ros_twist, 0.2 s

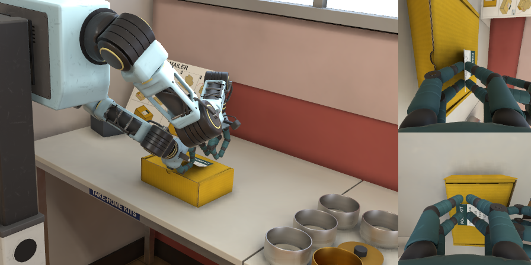R 521 -132 914, 5 0 -100, -100 2 -5, 3, tips 18 -10 131, 19 10 131, -19 10 131, -19 -10 131. L 445 -84 893, 80 23 -56, 58 -1 82, 0, tips 19 6 131, 19 -7 131, -19 -5 130, -19 8 131. Base. Camera -642 -1048 1520, 72 60 -35, 66 -75 6

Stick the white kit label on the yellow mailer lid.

right_twist: {linear: {x: -0.002, y: 0.132, z: -0.066}, angular: {x: 0.01, y: 0.40, z: 0.00}}
right_gripper: {position: 0.004}
right_thumb: {thumb_x: 0.000, thumb_y: 0.000, thumb_z: 0.000}
right_index: {index_x: 0.000, index_y: 0.000, index_z: 0.000}
right_middle: {middle_x: 0.000, middle_y: 0.000, middle_z: 0.000}
right_ring: {ring_x: 0.000, ring_y: 0.000, ring_z: 0.000}
left_twist: {linear: {x: 0.001, y: 0.002, z: -0.007}, angular: {x: -0.02, y: 0.06, z: 0.00}}
left_gripper: {position: 0.000}
left_thumb: {thumb_x: 0.000, thumb_y: 0.000, thumb_z: 0.000}
left_index: {index_x: 0.000, index_y: 0.000, index_z: 0.000}
left_middle: {middle_x: 0.000, middle_y: 0.000, middle_z: 0.000}
left_ring: {ring_x: 0.000, ring_y: 0.000, ring_z: 0.000}
cmd_vel: {linear: {x: 0.000, y: 0.000}, angular: {z: 0.00}}
